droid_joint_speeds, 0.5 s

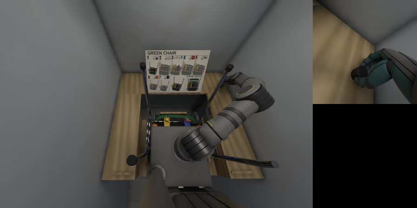R joints 58 60 25 70 -11 19 -23, 538 -362 164, -1 0 -100, 94 -33 -1, 25, tips 13 20 104, 20 58 105, 5 57 105. Torso joints 502. Base. Head 0 62. Camera 8 158 835, 47 0 -88, 0 -100 0

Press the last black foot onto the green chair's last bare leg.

[0.15, -0.34, 0.03, 0.30, 0.00, 0.07, 0.17, 0.88, 0.000, 0.002, 0.000, 0.000, -0.003, -0.001, 0.000, -0.002, -0.001, 0.000, 0.000, 0.000, 0.000, 0.00, 0.00]
